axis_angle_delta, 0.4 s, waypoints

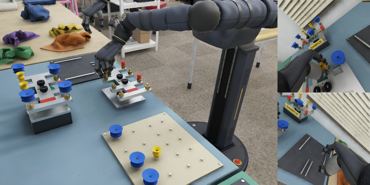R 536 -348 183, 0 0 -100, 100 0 0, 37, tips 15 21 124, 24 72 125, 6 73 125, -10 40 66, -21 39 59. L 610 -48 97, 0 -1 -100, -100 -10 0, 13, tips 15 -32 125, 24 -60 126, 6 -60 126, -10 -43 56, -22 -42 51. Base. Camera 934 791 547, -42 -74 -52, -87 49 1

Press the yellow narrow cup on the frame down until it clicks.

right gripper: 3.7; thumb: 0.0 0.0 0.0; index: 0.0 0.0 0.0; middle: 0.0 0.0 0.1; ring: 0.0 0.0 0.0; little: -0.1 0.0 0.0
left position: 0.0 0.0 0.1; gripper: 3.7; thumb: 0.0 1.1 -0.1; index: 0.0 -1.2 -0.1; middle: 0.0 -1.3 -0.1; ring: 0.0 0.2 0.6; little: 0.1 0.2 0.5
